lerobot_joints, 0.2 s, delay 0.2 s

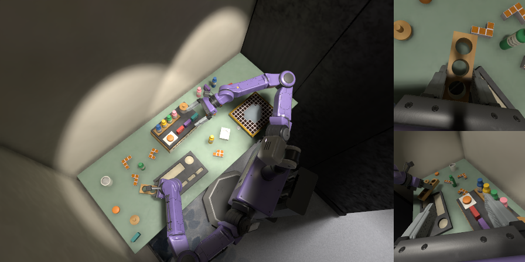R joints 132 72 60 126 110 33 -15, 498 -116 260, 48 75 -45, 80 -58 -11, 94. L joints 136 63 39 127 49 80 63, 495 290 80, 44 17 -88, 36 -93 0, 48. Torso joints 705. Base. Camera 264 386 1444, 14 -34 -93, -87 -48 5
{"right_j1.pos": 132.4, "right_j2.pos": 72.0, "right_j3.pos": 59.8, "right_j4.pos": 125.9, "right_j5.pos": 109.7, "right_j6.pos": 33.2, "right_j7.pos": -14.8, "right_grip.pos": 100, "left_j1.pos": 135.6, "left_j2.pos": 62.7, "left_j3.pos": 39.5, "left_j4.pos": 127.0, "left_j5.pos": 48.7, "left_j6.pos": 79.8, "left_j7.pos": 62.7, "left_grip.pos": 51, "t1.pos": 704.8, "forward.pos": 0.0, "left.pos": 0.0, "turn_left.pos": 0.0}

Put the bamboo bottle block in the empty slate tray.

{"right_j1.pos": 132.4, "right_j2.pos": 72.1, "right_j3.pos": 59.8, "right_j4.pos": 126.0, "right_j5.pos": 109.8, "right_j6.pos": 33.3, "right_j7.pos": -15.0, "right_grip.pos": 100, "left_j1.pos": 128.7, "left_j2.pos": 46.0, "left_j3.pos": 47.8, "left_j4.pos": 123.1, "left_j5.pos": 51.7, "left_j6.pos": 90.8, "left_j7.pos": 87.7, "left_grip.pos": 43, "t1.pos": 704.8, "forward.pos": 0.0, "left.pos": 0.0, "turn_left.pos": 0.0}
